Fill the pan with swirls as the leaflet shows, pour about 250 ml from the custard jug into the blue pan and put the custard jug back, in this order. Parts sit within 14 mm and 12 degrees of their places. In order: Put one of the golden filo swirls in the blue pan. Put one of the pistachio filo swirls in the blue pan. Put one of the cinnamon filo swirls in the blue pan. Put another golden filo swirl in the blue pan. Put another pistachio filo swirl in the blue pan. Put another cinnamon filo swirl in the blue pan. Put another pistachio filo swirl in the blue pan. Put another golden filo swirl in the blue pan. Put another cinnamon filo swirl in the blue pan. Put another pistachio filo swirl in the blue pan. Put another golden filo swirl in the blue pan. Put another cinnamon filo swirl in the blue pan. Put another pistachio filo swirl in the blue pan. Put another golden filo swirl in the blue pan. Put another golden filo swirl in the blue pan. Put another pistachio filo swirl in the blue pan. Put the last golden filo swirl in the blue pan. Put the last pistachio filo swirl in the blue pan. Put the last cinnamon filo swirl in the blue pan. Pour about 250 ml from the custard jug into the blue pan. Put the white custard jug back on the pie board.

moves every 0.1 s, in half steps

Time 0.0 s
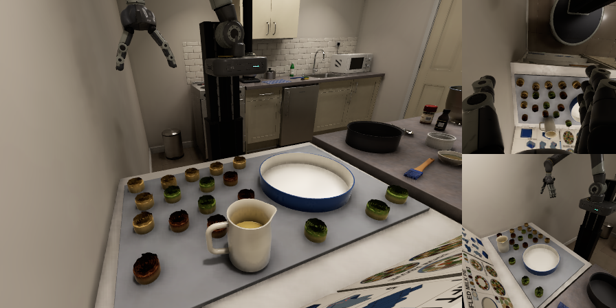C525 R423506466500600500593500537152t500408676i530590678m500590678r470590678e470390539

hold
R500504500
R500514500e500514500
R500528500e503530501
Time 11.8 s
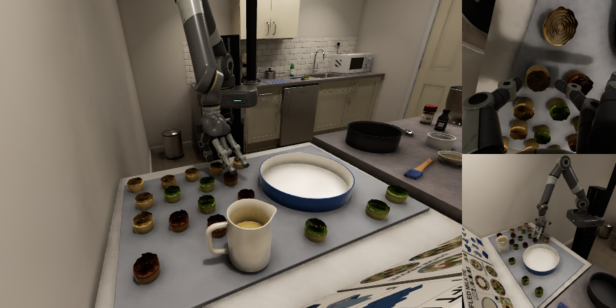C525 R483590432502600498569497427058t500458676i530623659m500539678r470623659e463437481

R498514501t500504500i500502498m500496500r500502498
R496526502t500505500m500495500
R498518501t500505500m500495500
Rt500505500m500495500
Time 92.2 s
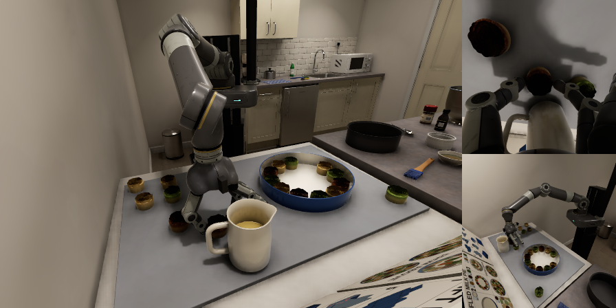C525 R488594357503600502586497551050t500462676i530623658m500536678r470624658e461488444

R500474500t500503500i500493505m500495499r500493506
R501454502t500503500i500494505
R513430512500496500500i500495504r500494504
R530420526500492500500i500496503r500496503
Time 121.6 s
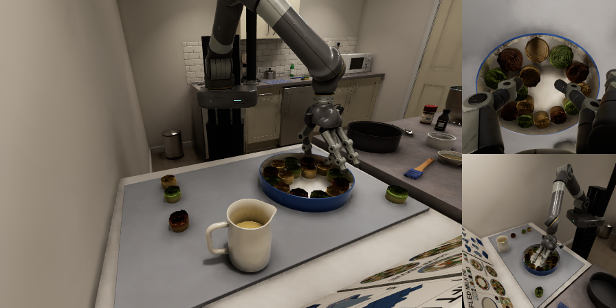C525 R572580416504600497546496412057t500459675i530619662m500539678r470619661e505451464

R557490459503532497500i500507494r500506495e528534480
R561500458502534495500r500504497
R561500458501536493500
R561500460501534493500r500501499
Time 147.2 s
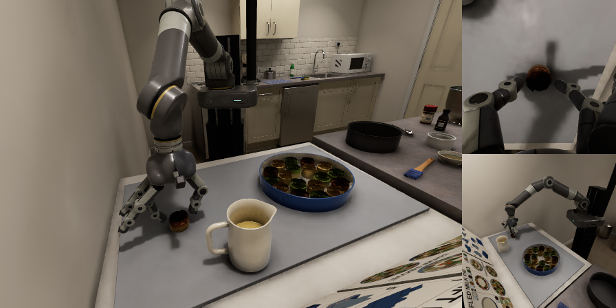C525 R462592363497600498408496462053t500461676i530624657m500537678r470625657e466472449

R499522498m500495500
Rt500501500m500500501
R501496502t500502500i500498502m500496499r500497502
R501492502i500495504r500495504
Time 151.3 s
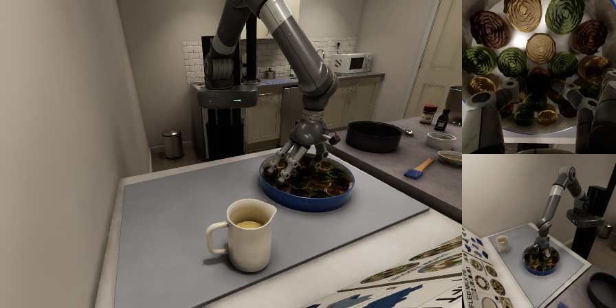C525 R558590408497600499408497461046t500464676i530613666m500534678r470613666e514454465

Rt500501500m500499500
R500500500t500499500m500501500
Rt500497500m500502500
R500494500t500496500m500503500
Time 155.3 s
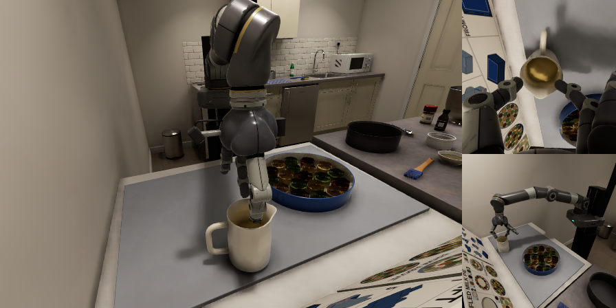C525 R507563338501600491481509598057t500459676i530623659m500539678r470625657e498488442

hold
hold
Rt500497501i500502498m500503501r500498501
Rt500485505i500494505m500515504r500491508
Rt500466505i500483512m500527504r500479515
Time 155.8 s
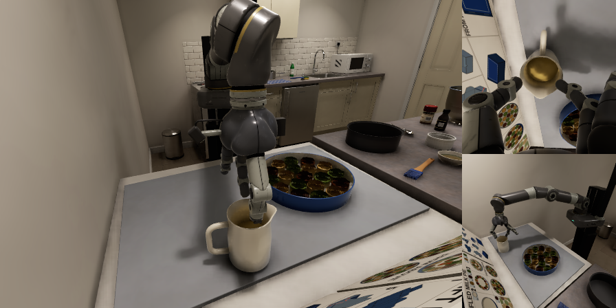C525 R507563338501600491481509598066t500455677i530620661m500544680r470622659e498488442

Rt500456500i500475515m500541500r500472517
Ri500481511m500537496r500478513
hold
Rt500487496i500493502r500494502
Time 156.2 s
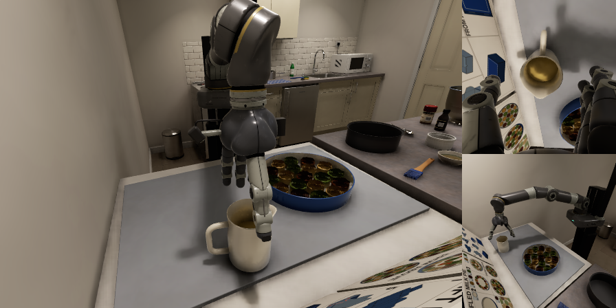C525 R507563338501600491481509598151t500414678i530596677m500588679r470595677e498488442

Rt500492497
Rt500496498
R498510501t500508499i500491500m500492500r500490500
R496530502500498500500t500512500i500488500m500488500r500488500
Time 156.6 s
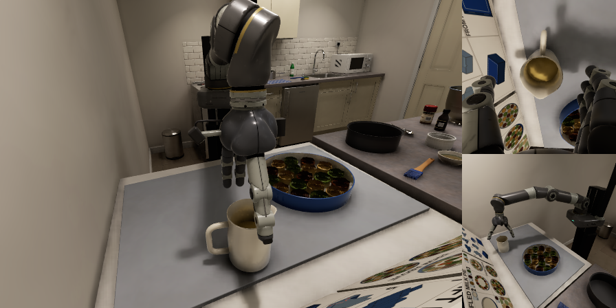C525 R507564337501600491481509598152t500408676i530590678m500590678r470590678e498488442

R494554502t500511500i500489500m500489500r500489500
R496574502500498500500t500509499i500489499m500489499r500489499
R498574501t500507500i500496500m500496500r500491500
R500562500t500507500i500496500m500496500r500496500
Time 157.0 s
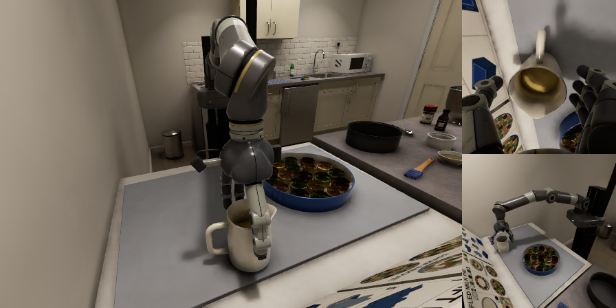C525 R506579338501600491480509598127t500423676i530573678m500573678r470572678e498492441

R500538500500500500500t500498500m500499500
R500516500i500497500m500497500r500499500
Rt500502499i500497500m500497500r500498500
Rt500505500
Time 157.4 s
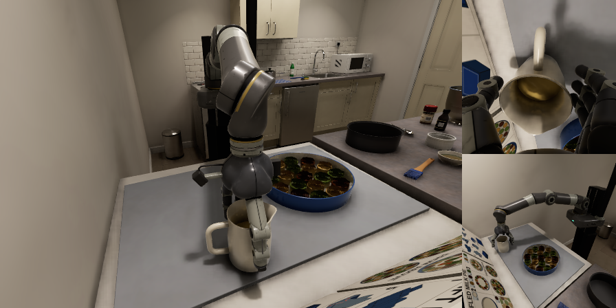C525 R507584338501600492480508598125t500423676i530571678m500571678r470571678e498495440

Rt500504500
Rt500506500i500493500m500493500r500493500
Rt500511500i500488500m500488500r500489500
Ri500488500m500488500r500489500
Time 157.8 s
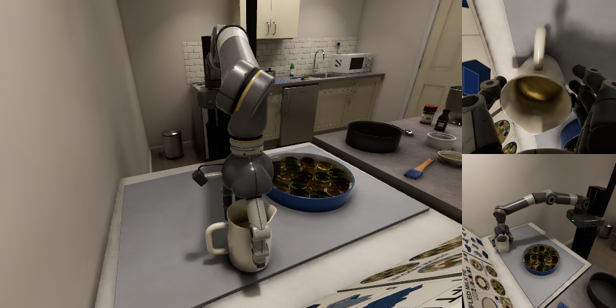C525 R507584338501600491480509598110t500431676i530564678m500564678r470564678e498495440

Rt500509500i500488500m500488500r500488500
Rt500506500i500488500m500488500r500488500
Rt500506500i500490500m500490500r500489500
Rt500508500i500495500m500501500r500495500
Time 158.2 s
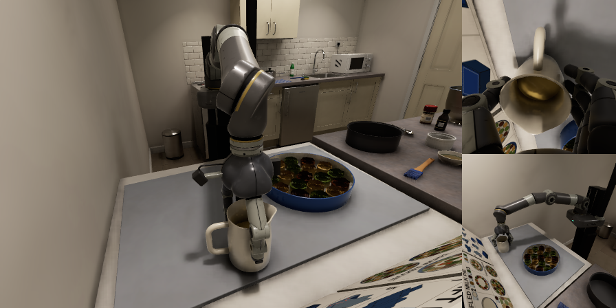C525 R507584338501600492480508598091t500439676i530550678m500553678r470550678e498495440

Rt500509500i500497500r500496500
Rt500503500i500497500m500496500
Rt500515499i500491499m500488499r500491499
Rt500528496i500485498m500482498r500485498
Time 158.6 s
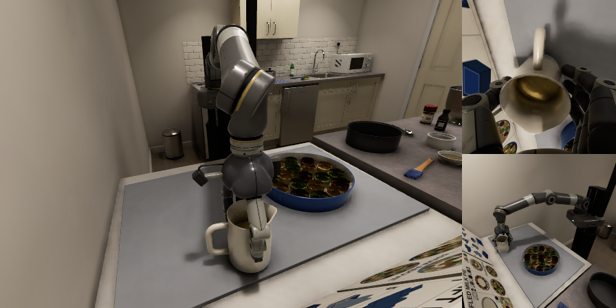C525 R507584338501600491480509598087t500443676i530545678m500553678r470546678e498495440

Rt500532495i500485498m500481498r500485498
Rt500535494i500483498m500478498r500482498
Ri500483497r500482497
Rt500534494i500484497
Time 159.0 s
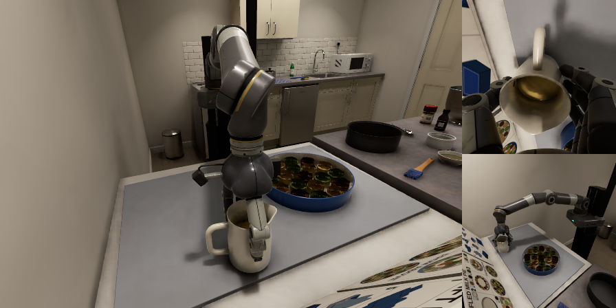C525 R507584338501600492480508598085t500444676i530543678m500552678r470544678e498495440

Rt500533495r500484498
hold
R500490500500498500500t500531495i500486498m500480498
R501474502500496500500
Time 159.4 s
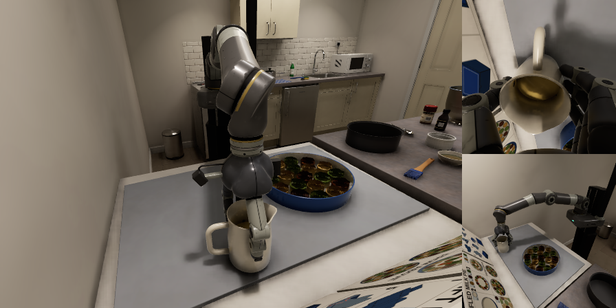C525 R507584338501600492479508597085t500444676i530543678m500552678r470545678e498495440

R501458502498486501500
R505450507498474501500r500484497
R509452511500466500500e490466506
R513456510500464500500
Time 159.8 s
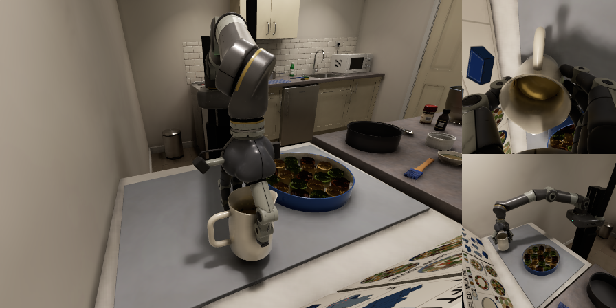C525 R508575339502600492462509592085t500444676i530543678m500552678r470545678e497488442

R513462512500464500500
R518468517500464500500
R519470520498464501500
R520472522498464501500
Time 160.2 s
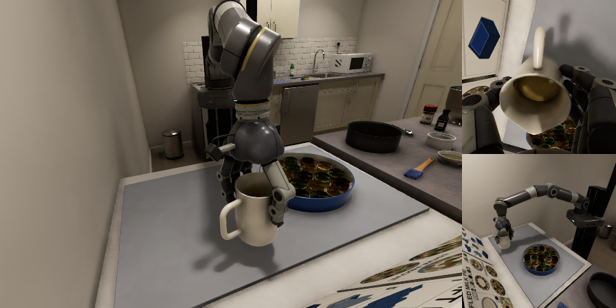C525 R512569342504600492438509578085t500444676i530543678m500552678r470544678e496481444

R523476525499466503500
R528480527499466503500
R534484531498464501500
R536488535498464501500
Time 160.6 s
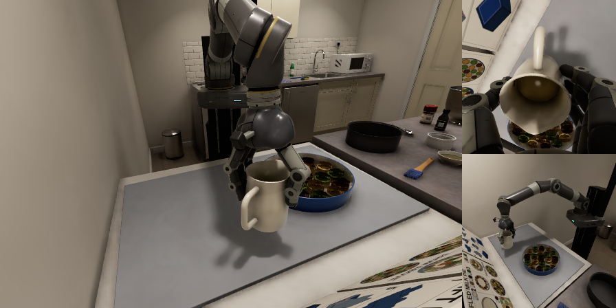C525 R518565348505600492418509557085t500444676i530543678m500552678r470544678e497472448

R537490537497464503500
R537492539497466503500
R540494540498466501500
R537494539496464502500
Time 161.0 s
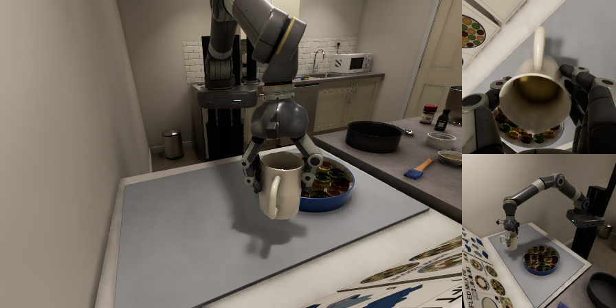C525 R526565356506599491406508532085t500444676i530543678m500552678r470544678e499464453

R539494538496464500500
R540492540497464499500
R539492538498464501500
R537494537496466502500
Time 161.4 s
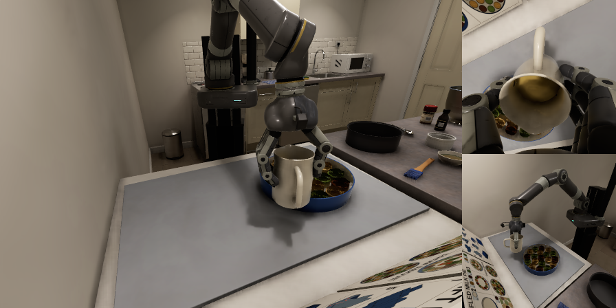C525 R535564365508599490400508504085t500444676i530543678m500552678r470544678e499457458

R540496540496466500500e492478516
R540492540497464497500e489480515
R537492539497464497500e495482513
R539494536496464500500e496482512
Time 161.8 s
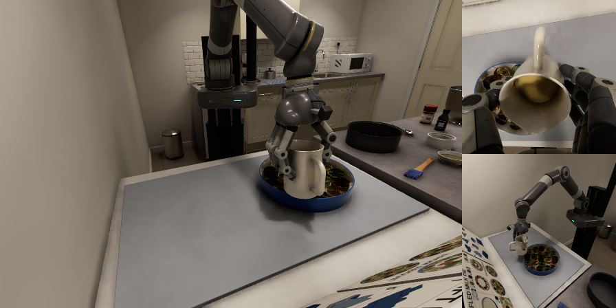C525 R544564373512599489403509476085t500444676i530543678m500552678r470544678e498453461

R539494538496464500500
R539494538497464497500
R537494539496466495500
R537494539496466495500
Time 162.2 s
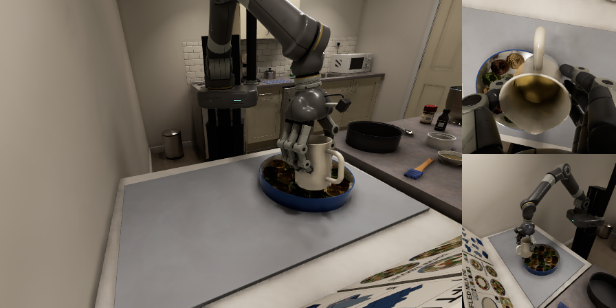C525 R553564382516598490414509450085t500444676i530543678m500552678r470544678e497450464

R537494539496464495500
R537494539494464496500
R537496537494466496500
R539496538496466495500
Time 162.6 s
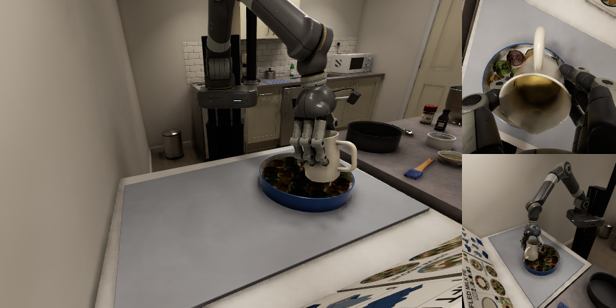C525 R562564390521597491431508428085t500444676i530543678m500552678r470544678e496447466

R539496536497466493500
R537496537497464493500
R535496538494464492500
R537496537496466491500
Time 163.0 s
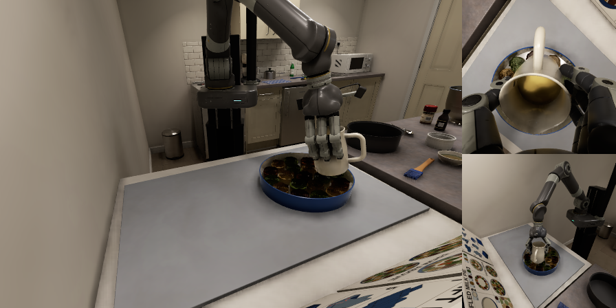C525 R571564398528596494454508411085t500444676i530543678m500552678r470544678e494447466

R537496537498466490500
R536496535498466490500
R536496535496466491500
R536496535498466490500
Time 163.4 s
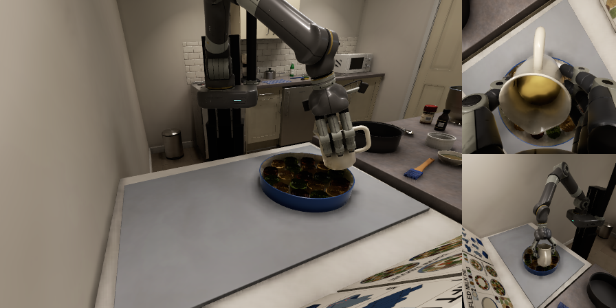C525 R579564406535594500480508402085t500444676i530543678m500552678r470544678e491449463

R536498535500466489500e480526478
R535498533499466487500
R536496535499466487500
R536496535502466488500
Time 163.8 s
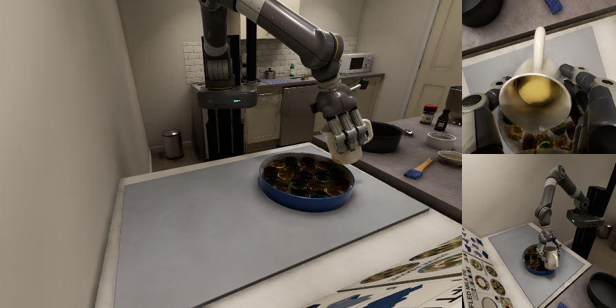C525 R588564414541591510507507401085t500444676i530543678m500552678r470544678e488455459

R539498536502466488500
R538498534502466488500
R534496529503468490500
R528496525503474492500
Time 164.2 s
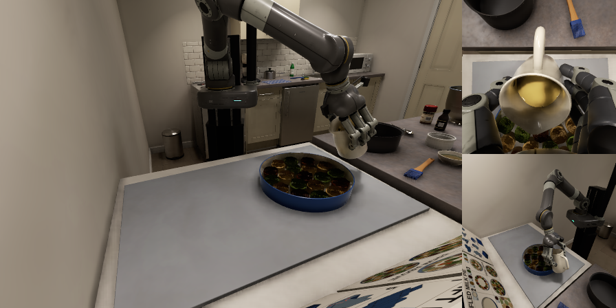C525 R596564422543587522534507406085t500444676i530543678m500552678r470544678e489462453

R518498517504484494500
R506496508
hold
R498496501499500498500
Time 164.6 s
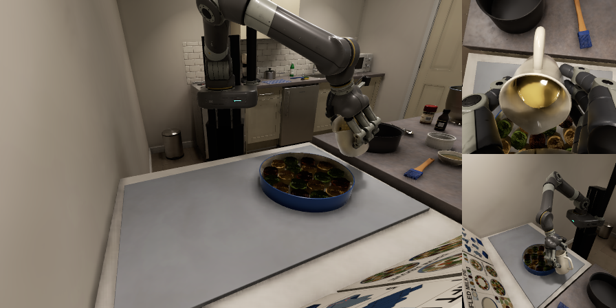C525 R599564425544586527541508409085t500444676i530543678m500552678r470544678e490465452

hold
hold
R498514501505500487500
R498532501511500474500
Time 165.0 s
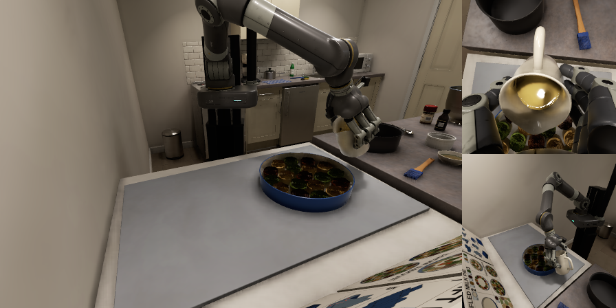C525 R599566425547584528541507409085t500444676i530543678m500552678r470544678e488467450

R494540496513500469500
R494540496513500469500
R491540499513500469500
R488534498513500469500
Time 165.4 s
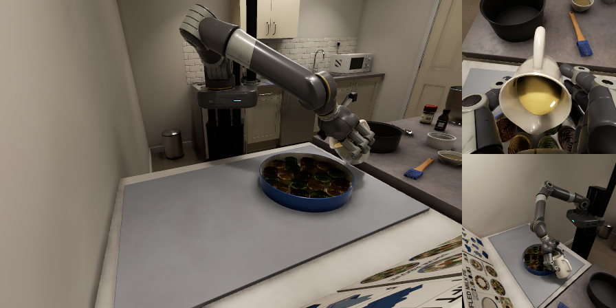C525 R598575424564568536543506410085t500444676i530543678m500552678r470544678e475486442

R490518496508500473500
R493504499507502480500
R496496502505502487500
R496496500503500492500
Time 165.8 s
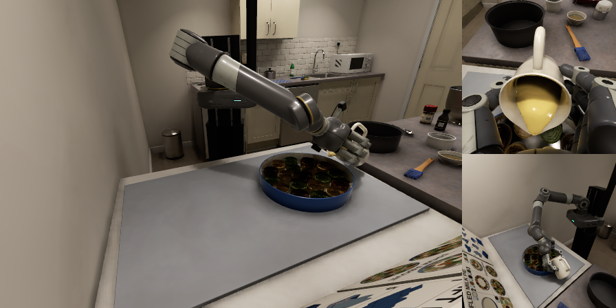C525 R597578424573556538543505410085t500444676i530543678m500552678r470544678e467499440

R496496500503500492500
R496496500503500492500
hold
R498498501503500497500
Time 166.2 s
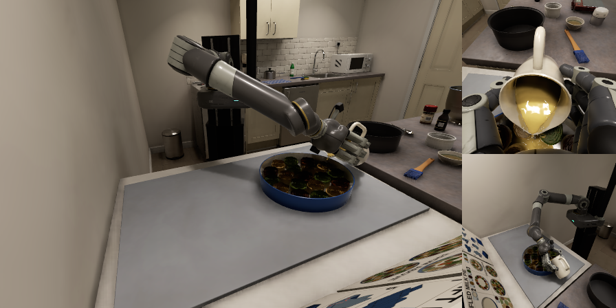C525 R597578424576552540544504410085t500444676i530543678m500552678r470544678e465502440

R498498501
R497496499501500497500
R497496499500500496500
hold
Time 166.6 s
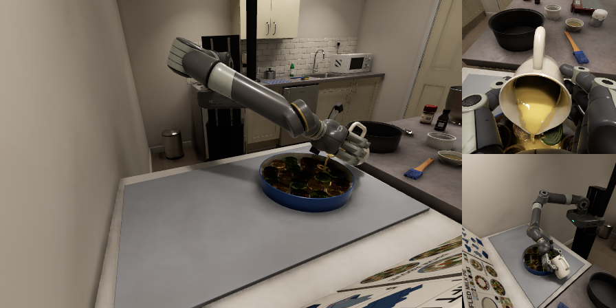C525 R596577423577550540544504410085t500444676i530543678m500552678r470544678e464504440

R498498501503500497500
R498496501502500495500
hold
R497496499501500497500
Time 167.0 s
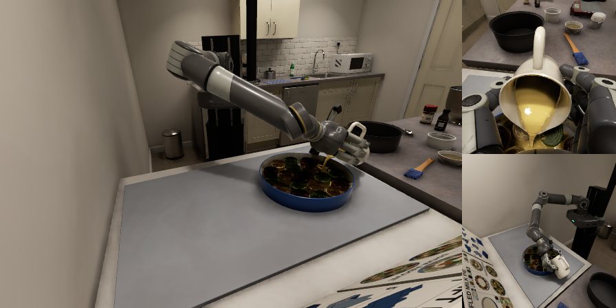C525 R596578424578548540544504410085t500444676i530543678m500552678r470544678e463505440

R497496499501500497500
R497498499500500496500
hold
R496496502503500497500
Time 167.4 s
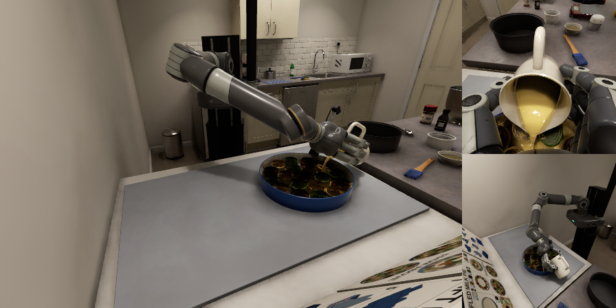C525 R596578423579546541544504410085t500444676i530543678m500552678r470544678e462507440

R498496501503500497500e492514501
R498498501500500496500e492514501
R498498501500500496500e494512500
R498496501503500497500e496514500
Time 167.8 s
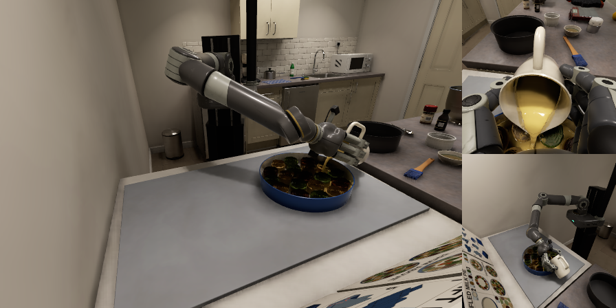C525 R596578423580544541544503410085t500444676i530543678m500552678r470544678e461509440

R497496499503500497500
R496498500
R496498502500500496500
R498496501
